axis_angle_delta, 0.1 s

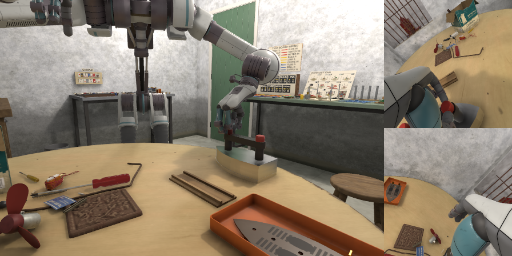R 613 -211 422, 0 0 -100, 100 0 0, 119, tips 21 -14 152, 30 130 154, 6 130 155. L 545 261 113, 1 1 -100, -49 87 1, 10, tips 25 -36 133, 26 -78 135, 9 -55 79. Base. Camera 1236 -54 291, -95 25 -21, 25 97 0

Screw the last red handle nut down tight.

right position: 0.0 0.0 0.0; rotation: 1.00 0.00 0.07 0.1; index: 0.0 0.0 0.0; middle: 0.0 0.0 0.0
left position: 0.0 -0.2 0.1; rotation: -0.03 0.03 -1.00 20.8; gripper: 0.0; thumb: 0.0 -0.4 -0.1; index: 0.1 0.6 -0.3; middle: 0.0 -0.1 -0.1
base: 0.0 0.0 0.0
